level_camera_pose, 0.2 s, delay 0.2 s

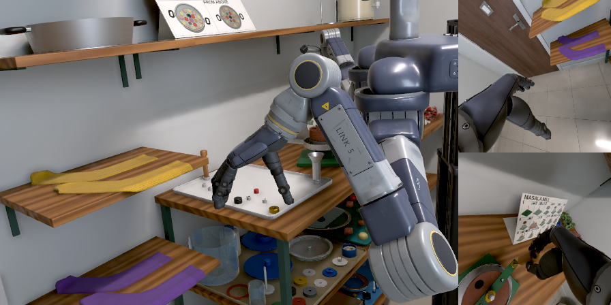R 378 264 1833, -1 100 -1, 1 1 100, 21, tips 15 27 124, 24 63 126, 7 62 125, -10 43 56, -22 42 51. L 19 284 696, 0 100 0, 97 0 -23, 96, tips 15 12 123, 21 -106 124, 4 -106 125, -13 -107 122, -28 -104 102. Base. Camera 567, -3 27 96, 100 9 0
R594566708499600499501501600021t500500500i500500500m500500500r500500500l500500500 L505571424500600500597500477096t500500500i500500500m500500500r500500500l500500500 B500500500

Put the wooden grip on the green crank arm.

R598569711500600500503500600006t502513497i499492498m500494498r500499500
